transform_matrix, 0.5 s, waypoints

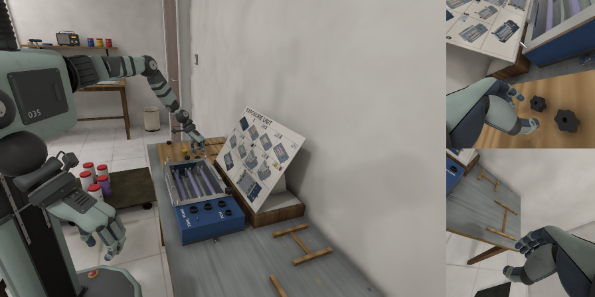R 444 -251 1040, 0 0 -100, 100 0 0, 35, tips 12 15 104, 17 62 105, 3 63 105, -10 63 102. L 399 542 851, 0 0 -100, -97 25 0, 25, tips 13 -13 105, 13 -65 105, 5 -36 62, -8 -34 55. Base. Camera 695 -518 1376, -14 90 -42, 99 17 4
right matrix: 0.003 1.000 0.000 0.444 1.000 -0.003 0.003 -0.251 0.003 0.000 -1.000 1.040; gripper: 0.035; thumb: 0.012 0.015 0.104; index: 0.017 0.062 0.105; middle: 0.003 0.063 0.105; ring: -0.010 0.063 0.102
left matrix: -0.250 -0.968 0.000 0.399 -0.968 0.250 0.003 0.542 -0.003 0.001 -1.000 0.851; gripper: 0.025; thumb: 0.013 -0.013 0.105; index: 0.013 -0.065 0.105; middle: 0.005 -0.036 0.062; ring: -0.008 -0.034 0.055
base: 0.000 0.000 0.000

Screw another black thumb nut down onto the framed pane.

right matrix: 0.003 1.000 0.000 0.444 1.000 -0.003 0.005 -0.251 0.005 0.000 -1.000 1.040; index: 0.016 0.062 0.105
left matrix: -0.230 -0.973 0.006 0.401 -0.973 0.230 0.002 0.532 -0.003 -0.006 -1.000 0.841; gripper: 0.017; thumb: 0.013 -0.018 0.104; index: 0.013 -0.062 0.105; middle: 0.005 -0.037 0.062
